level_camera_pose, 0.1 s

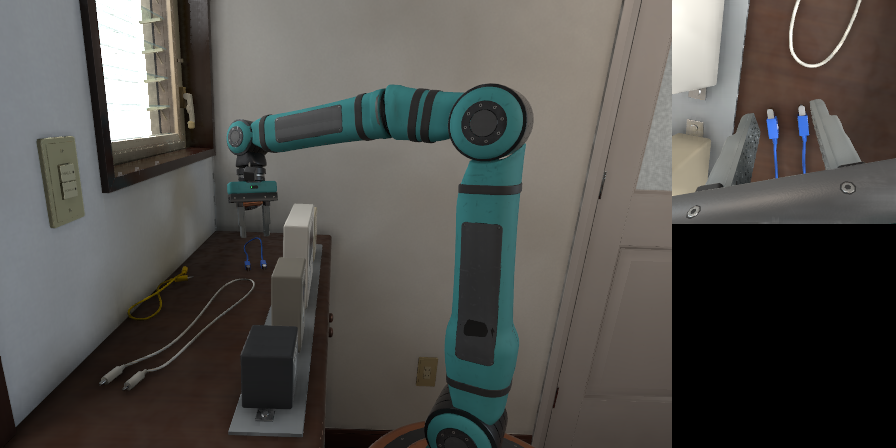R -184 285 925, 9 97 -24, -92 -1 -39, 44. Camera 390, 1 27 96, 100 -4 0
R454571481509597476408499461044

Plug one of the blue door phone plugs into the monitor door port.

R456580489510596473406500467044
